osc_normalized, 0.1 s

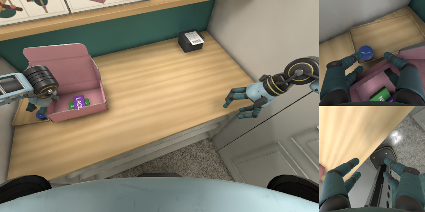R 386 -292 117, 4 37 -93, -49 -81 -34, 54, tips 19 -35 131, 19 35 131, -19 35 131, -19 -35 131. L 426 486 85, 12 60 -79, 99 -16 3, 46, tips 19 34 131, 19 -29 130, -19 -28 130, -19 34 131. Base. Head 0 60. Camera 119 0 584, 50 0 -86, 0 -100 0

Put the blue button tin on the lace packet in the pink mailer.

[0.000, 0.000, 0.000, 0.000, 0.000, 0.000, 0.03, 0.000, 0.000, 0.000, 0.000, 0.000, 0.000, 0.000, 0.000, 0.000, 0.000, 0.000, 0.000, -0.026, -0.048, 0.035, -0.024, -0.004, 0.055, 0.79, 0.000, -0.017, -0.003, 0.000, 0.000, 0.000, 0.000, 0.009, 0.000, 0.000, 0.000, 0.000, 0.000, 0.000, 0.000, 0.000, 0.000]
